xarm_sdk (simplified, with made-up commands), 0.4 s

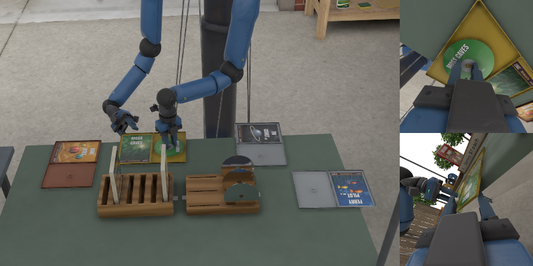R 444 -134 6, 53 85 0, 52 -33 -79, 52. L 438 54 18, 0 0 -100, 87 -49 0, 26. Base. Camera 1722 910 1303, -68 -38 -63, -47 88 -2
right.set_servo_cartesian([443.6, -133.5, 5.7, -90.3, -38.1, -31.8])
right.set_gripper_position(470)
left.set_servo_cartesian([438.0, 54.4, 17.8, 179.9, -0.3, 60.3])
left.set_gripper_position(235)
base.move(0.0, 0.0, 0.0)

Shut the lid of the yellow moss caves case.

right.set_servo_cartesian([444.1, -133.7, 5.5, -90.3, -38.1, -31.8])
left.set_servo_cartesian([438.2, 54.4, 18.5, 179.9, -0.2, 60.3])
